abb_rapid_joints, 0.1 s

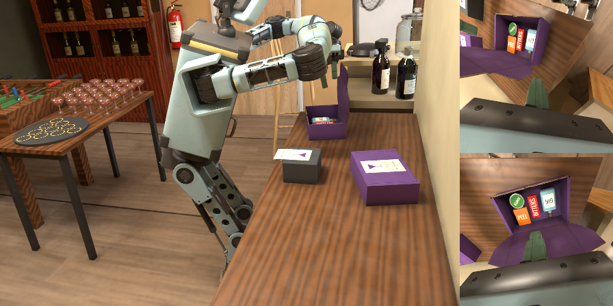R joints 121 13 -85 100 90 -95 88, 450 8 191, 20 0 -98, 0 100 0, 0. L joints 127 52 -104 95 127 -67 35, 514 203 169, -1 -55 -84, 0 84 -55, 0. Torso joints 457. Base. Camera 279 -1589 675, -13 89 -43, 99 10 -10
T_ROB_R: MoveAbsJ [121.0,12.7,-84.6,100.2,90.0,-95.4,87.6], vmax, fine, tool0;
T_ROB_R: g_MoveTo 0.0;
T_ROB_L: MoveAbsJ [126.5,52.5,-104.4,95.3,126.5,-67.0,35.1], vmax, fine, tool0;
T_ROB_L: g_MoveTo 0.0;
Set_torso [456.8];
Set_base [0.0,0.0,0.0];

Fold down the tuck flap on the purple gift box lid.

T_ROB_R: MoveAbsJ [125.3,11.7,-80.5,95.9,94.4,-99.9,85.0], vmax, fine, tool0;
T_ROB_L: MoveAbsJ [125.4,51.9,-103.4,93.5,128.2,-65.8,33.2], vmax, fine, tool0;
Set_base [0.1,0.0,0.0];
